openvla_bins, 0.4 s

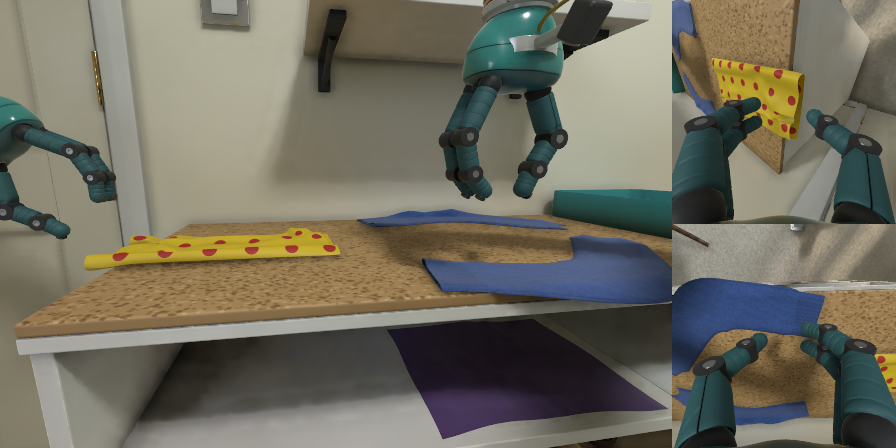R 165 -42 301, 0 98 19, -99 3 -17, 36, tips 0 -27 146, 12 26 146, -12 26 147. L -316 -19 366, 63 74 25, -76 65 -1, 50, tips 0 34 146, 12 -33 147, -12 -33 147. Base. Camera 897, 0 -98 -19

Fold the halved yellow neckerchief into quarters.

128 128 128 128 128 128 74 128 128 128 128 128 128 128 128 128 128 128 128 128 128 128 102 128 128 128 128 128 128 128 128 128 149 112 129
